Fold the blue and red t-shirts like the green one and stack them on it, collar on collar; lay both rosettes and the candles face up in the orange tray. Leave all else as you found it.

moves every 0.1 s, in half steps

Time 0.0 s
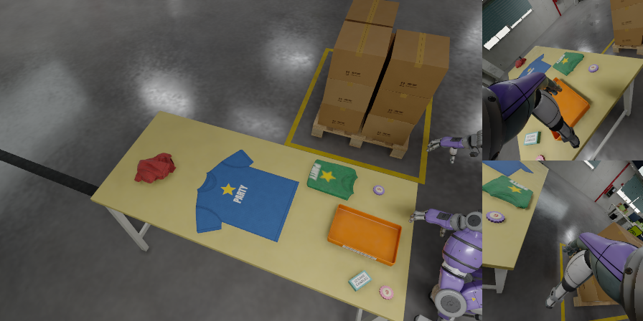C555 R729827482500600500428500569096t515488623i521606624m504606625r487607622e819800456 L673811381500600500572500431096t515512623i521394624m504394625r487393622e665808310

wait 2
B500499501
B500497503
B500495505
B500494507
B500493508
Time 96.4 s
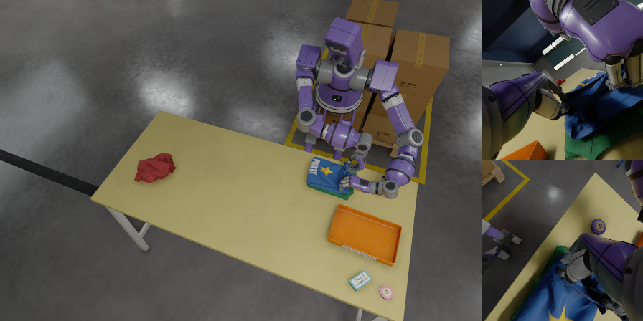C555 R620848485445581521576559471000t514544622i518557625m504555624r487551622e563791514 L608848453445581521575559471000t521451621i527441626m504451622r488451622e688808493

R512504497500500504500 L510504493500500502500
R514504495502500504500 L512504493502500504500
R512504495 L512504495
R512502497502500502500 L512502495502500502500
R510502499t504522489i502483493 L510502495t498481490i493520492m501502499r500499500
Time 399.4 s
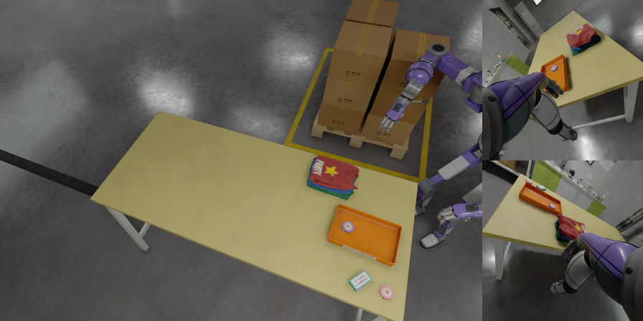C555 R679821527500600500425500434059t515510625i521584625m504584626r487584622e740768604 L709825395500600500599500484083t515502624i521403626m504404625r487404622e803787367

B505520486
B505522485
B506525484
B507526483
B507527481
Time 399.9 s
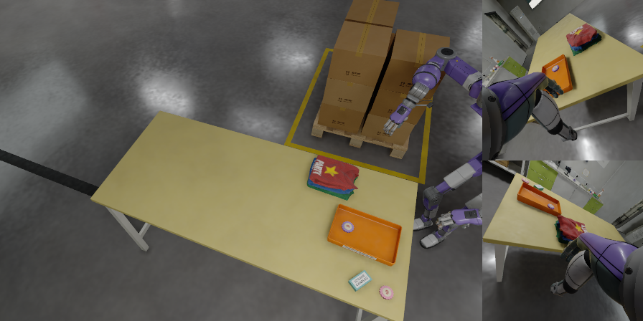C555 R682821521500600500421500439059t515510625i521584625m504584626r487584622e748768595 L705825388500600500598500479083t515502624i521403626m504404625r487404622e798787355

B507529479
B507531479
B508532478
B509533477
B509534476
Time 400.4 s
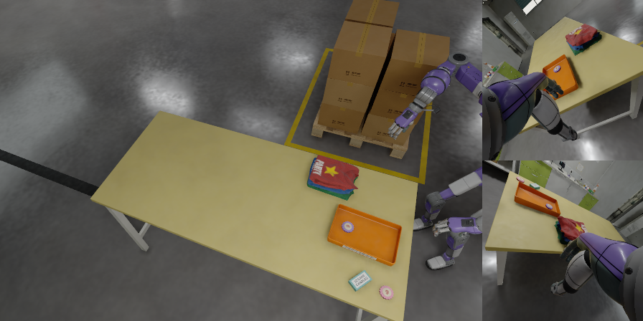C555 R687821514500600500416500446059t515510625i521584625m504584626r487584622e758768583 L699825379500600500596500471083t515502624i521403626m504404625r487404622e788787339

B509536476
B509537475
B510539474
B510539473
B510539473
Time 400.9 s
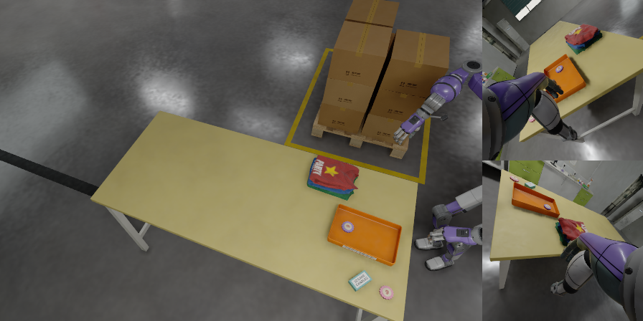C555 R691821504500600500411500454059t515510625i521584625m504584626r487584622e768768566 L690825369500600500592500462083t515502624i521403626m504404625r487404622e776787321

B511540472
B511541471
B511542471
B511541472
B511542472
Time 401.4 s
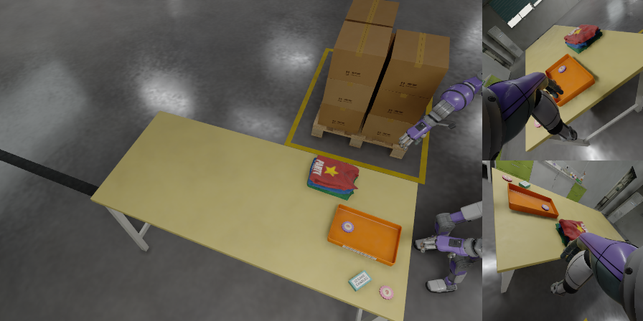C555 R695821494500600500407500463059t515510625i521584625m504584626r487584622e778768548 L680825360500600500588500452083t515502624i521403626m504404625r487404622e760787302

B511542471
B511541471
B511542471
B511542471
B511542471
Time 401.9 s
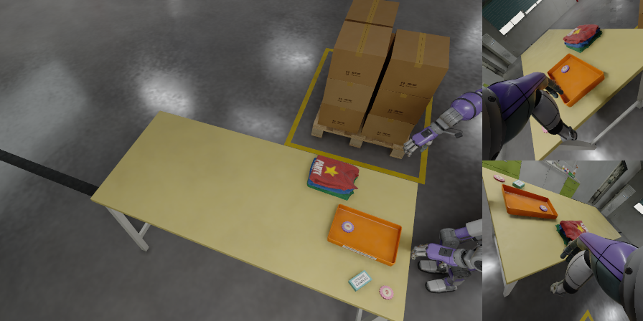C555 R698821483500600500404500473059t515510625i521584625m504584626r487584622e786768528 L669825351500600500582500443083t515502624i521403626m504404625r487404622e742787286

B510540472
B510540473
B510539474
B510538474
B510537474
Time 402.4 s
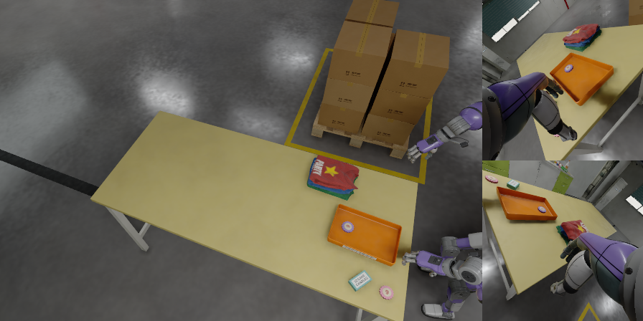C555 R699821472500600500401500483059t515510625i521584625m504584626r487584622e791768508 L657825344500600500576500436083t515502624i521403626m504404625r487404622e724787271

B509536475
B509534476
B508534476
B508532478
B508531479
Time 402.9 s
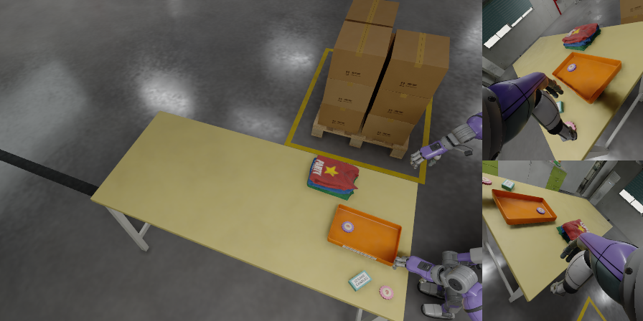C555 R699821463500600500400500491059t515510625i521584625m504584626r487584622e794768490 L647825339500600500571500429083t515502624i521403626m504404625r487404622e706787261

B507529481
B507527482
B506525482
B506524483
B505522485
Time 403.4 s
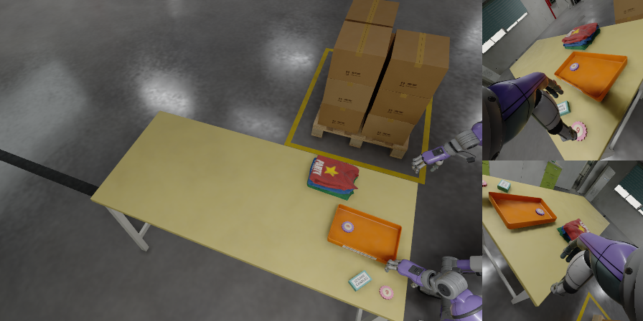C555 R699821456500600500400500498059t515510625i521584625m504584626r487584622e796768477 L638825336500600500566500425083t515502624i521403626m504404625r487404622e693787254

B505520486
B505518488
B504516489
B503514491
B503512492
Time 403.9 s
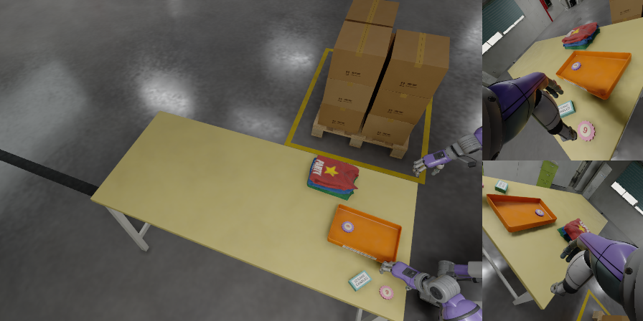C555 R699821452500600500400500502059t515510625i521584625m504584626r487584622e796768468 L633825334500600500563500422083t515502624i521403626m504404625r487404622e683787249

B502510493
B502507495
B501505497
hold
hold
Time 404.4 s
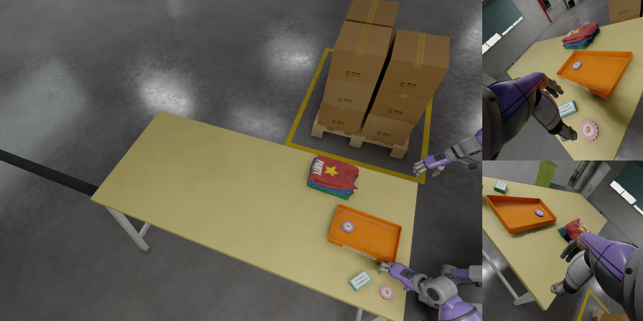C555 R698821450500600500400500503059t515510625i521584625m504584626r487584622e796768464 L631825333500600500562500421083t515502624i521403626m504404625r487404622e680787248

hold
hold
hold
hold
L502514496
L506530492i500501500
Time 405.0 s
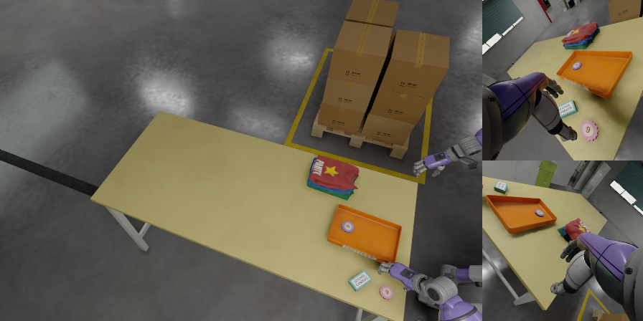C555 R698821450500600500400500503059t515510625i521584625m504584626r487584622e796768464 L631826333500600500562500421083t515502624i521403626m504404625r487404622e680787247

L509548488
L509560488t500499500i500502500m500501500r501501500
L507568488
L507570490t500498500m500502500r500502500
L504570492i500501500
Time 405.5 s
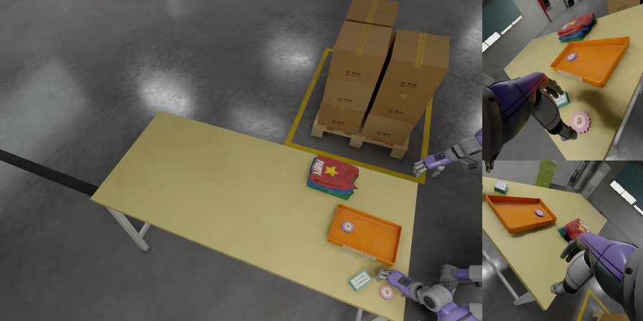C555 R698821450500600500400500503059t515510625i521584625m504584626r487584622e796768464 L633842330500600500562500421080t515501624i521406626m504405625r488405622e684790245

L502566494t500498500i500499500m500501500
L500554496t500499500i500501500
L502540498
L502520500
hold
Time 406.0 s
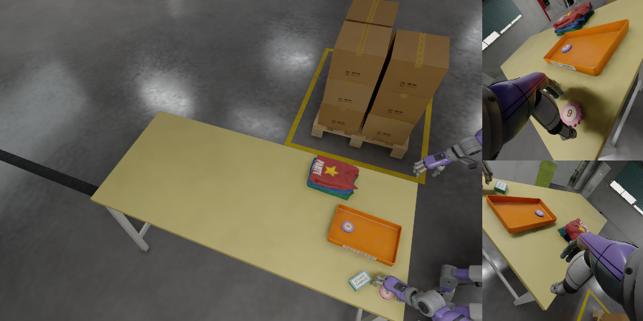C555 R698821450500600500400500503059t515510625i521584625m504584626r487584622e796768464 L634854329500600500562500421078t515499624i521407626m504406625r487406622e685794245

hold
L500500500
Lm500501500
L500504500
L500508500t500499500i500501500m500501500r500501500
L500512500m500501500
L500514500t500499500i500502500m500502500r500502500
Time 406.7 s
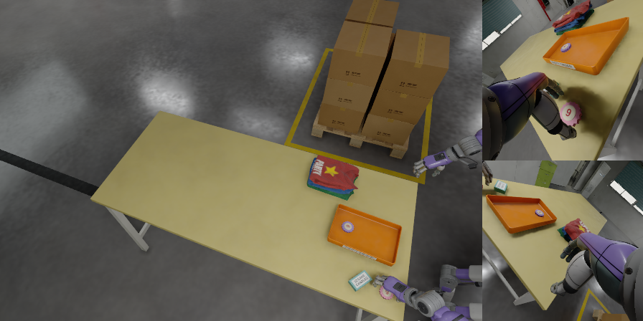C555 R698821450500600500400500503059t515510625i521584625m504584626r487584622e796768464 L634855329500600500562500421076t515499624i521407625m504407625r487406622e685795246

L500516500m500501500
L498516500t500498500m500501500r500502500
L498516500i500501500m500501500
L500516500i499500500m500501500
L502514500i500501500m500501500
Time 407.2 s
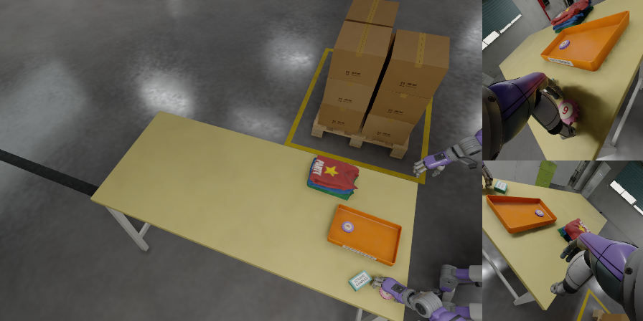C555 R698821450500600500400500503059t515510625i521584625m504584626r487584622e796768464 L634859329500600500562500421073t515497624i521409625m504409625r487409622e685797246

L500510500
hold
hold
Lt500497500i500502500m500503500r500502500
L500500498t500495501m500501500r500503500
Lt500494500i500502500m500501500r500503500
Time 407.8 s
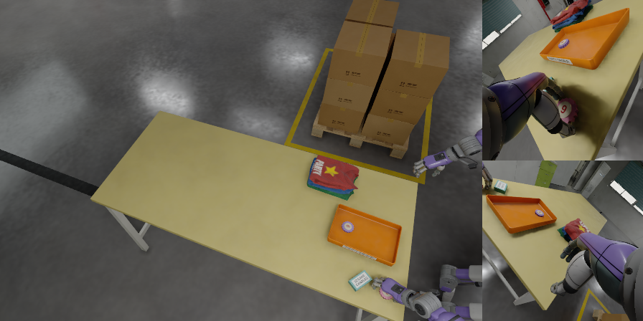C555 R698821450500600500400500503059t515510625i521584625m504584626r487584622e796768464 L634861329500600500562500421067t515493625i521411625m504411625r487411622e686797247

Lt500498500
Lt500497500i500502500m500502500r500503500
Lt499500500r500502500
Lt500498500m500501500r500502500
Lt500496500i500502500m500501500
Lt500499500i500504500m500504500r500503500
Lt500497500i500503500m500502500r500502500
Lt500499500m500502500r500502500
Lr500502500
Lt500497500i500503500m500502500
Lt499500500i500502500m500502500
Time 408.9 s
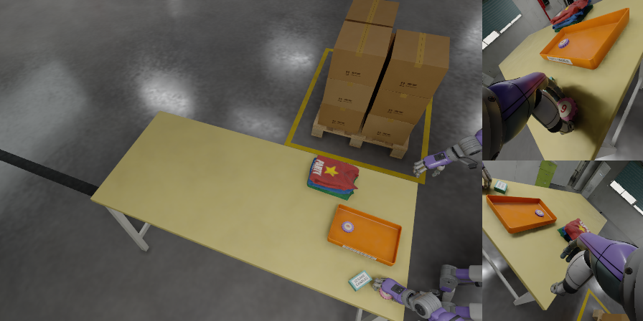C555 R698821450500600500400500503059t515510625i521584625m504584626r487584622e796768464 L634861329500600500562500421056t515487624i521417625m504416625r488418622e686797247

Lt500498500m500501500
Lt500501500m500502500
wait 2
Lt500499500i500501500r500502500
Lt500495500i500503500m500501500
Lt500499500i500501500
Lt500496500i500502500m500502500r500505500
hold
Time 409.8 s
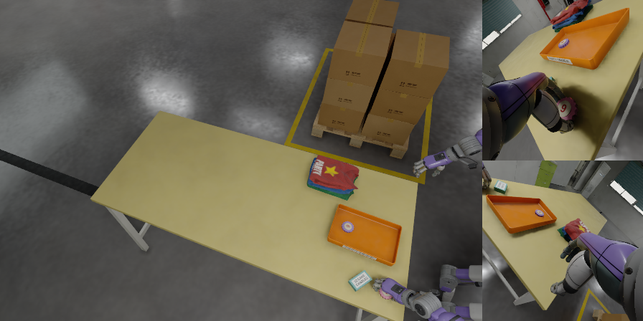C555 R698821450500600500400500503059t515510625i521584625m504584626r487584622e796768464 L634861329500600500562500421051t515485625i521419625m504420625r488422622e686797247

Li500503500r500504500
Li500504500m500502500r500502500
L500498500i500503500m500501500
L500496500t501498500i500502500
L500492500
L500488500t500499500i500501500
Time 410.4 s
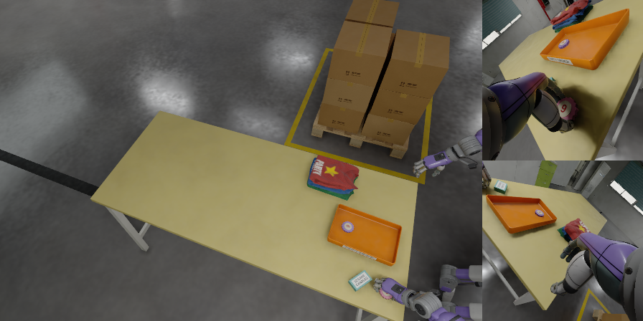C555 R698821450500600500400500503059t515510625i521584625m504584626r487584622e796768464 L634860329500600500562500421051t515486625i521419626m504420626r488425622e686797246

L500486500
L500486502
L500488502
L500490500
hold
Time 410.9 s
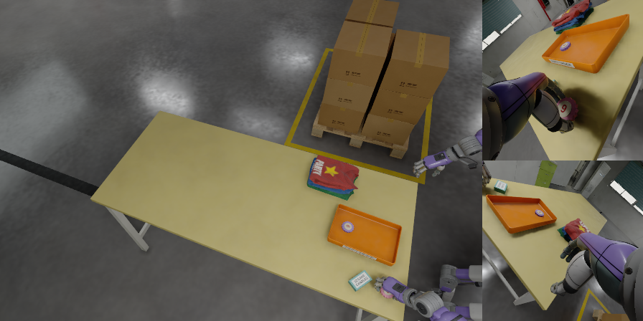C555 R698821450500600500400500503059t515510625i521584625m504584626r487584622e796768464 L634857329500600500562500421051t515486625i521419626m504420626r488425622e685796246

L500498500
Lt500499500
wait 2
L500490502
L502478504
L501466510500498500500
